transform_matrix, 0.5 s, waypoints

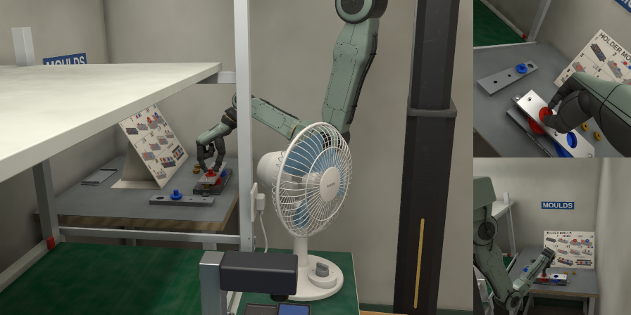R 583 -54 874, 0 5 -100, 93 37 2, 7, tips 19 38 148, 22 73 150, 8 54 75, -13 52 67. Base. Camera -59 1437 1371, 33 -90 -27, -94 -33 -3
matrix: -0.367 0.930 0.005 0.583 0.929 0.367 0.049 -0.054 0.044 0.022 -0.999 0.874; gripper: 0.007; thumb: 0.019 0.038 0.148; index: 0.022 0.073 0.150; middle: 0.008 0.054 0.075; ring: -0.013 0.052 0.067
base: 0.000 0.000 0.000

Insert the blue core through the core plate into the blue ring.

matrix: -0.368 0.930 0.015 0.594 0.929 0.367 0.041 -0.017 0.032 0.029 -0.999 0.909; gripper: 0.015; thumb: 0.019 0.032 0.148; index: 0.021 0.080 0.150; middle: 0.008 0.054 0.084; ring: -0.013 0.050 0.076
